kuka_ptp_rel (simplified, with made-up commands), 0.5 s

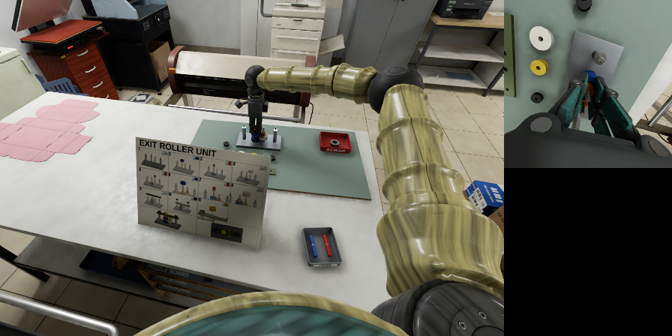R joints 95 44 69 70 99 74 -34, 906 -402 88, 0 0 -100, 85 -53 0, 13. Torso joints 816. Base. Head -24 46. Camera 124 -34 726, 64 -28 -72, -41 -91 0

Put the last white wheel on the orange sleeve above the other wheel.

PTP_REL {A1 0.02, A2 0.00, A3 -0.03, A4 0.08, A5 -0.05, A6 -0.10, A7 0.06}
GRIP(59.2)
